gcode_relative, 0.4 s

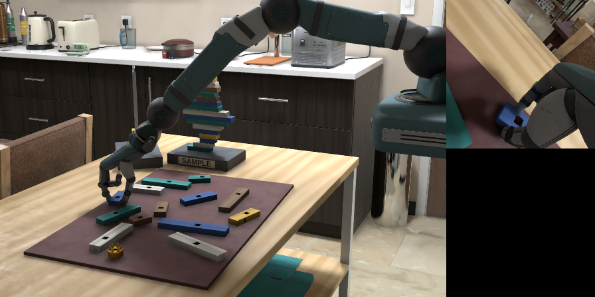R 718 287 23, -2 8 -100, 96 27 1, 12, tips 15 27 124, 15 65 125, 7 43 69. Base. Camera -113 1377 526, 43 -86 -27, -90 -44 -1

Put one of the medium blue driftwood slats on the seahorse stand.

G91 G1 X-5.4 Y0.2 Z-0.2 A-15.7 B-4.8 C23.4 S0.0
M100 (thumb) 0.7 -1.3 1.0
M100 (index) -0.5 3.5 1.2
M100 (middle) 0.0 0.2 -4.5
